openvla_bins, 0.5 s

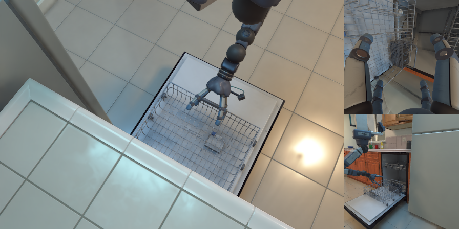R 137 -10 1162, -40 87 29, -82 -20 -53, 150, tips 0 -86 147, 86 0 146, 0 86 146, -86 0 147. Base. Camera 1562, -1 -35 -94

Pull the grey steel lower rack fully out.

127 128 127 127 127 129 255 128 128 128 128 128 128 128 128 128 128 128 128 128 128 128
